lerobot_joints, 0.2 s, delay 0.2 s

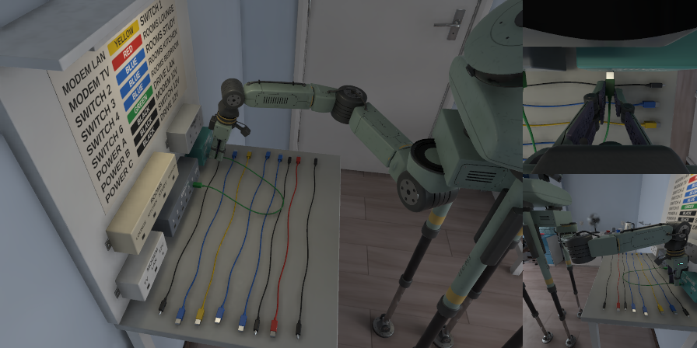R joints 61 96 -83 79 90 -83 19, 843 -218 85, 27 0 -96, 0 -100 0, 14. Torso joints 607. Base. Camera 530 758 894, 12 -74 -67, -99 -16 0
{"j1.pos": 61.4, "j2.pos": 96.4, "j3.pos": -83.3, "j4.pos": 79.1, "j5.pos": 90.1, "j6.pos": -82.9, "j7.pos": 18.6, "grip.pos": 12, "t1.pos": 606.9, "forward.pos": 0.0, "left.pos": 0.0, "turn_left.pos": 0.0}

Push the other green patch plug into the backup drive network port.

{"j1.pos": 59.5, "j2.pos": 96.3, "j3.pos": -83.3, "j4.pos": 76.2, "j5.pos": 89.8, "j6.pos": -82.9, "j7.pos": 17.5, "grip.pos": 0, "t1.pos": 606.9, "forward.pos": -0.1, "left.pos": 0.0, "turn_left.pos": 0.0}
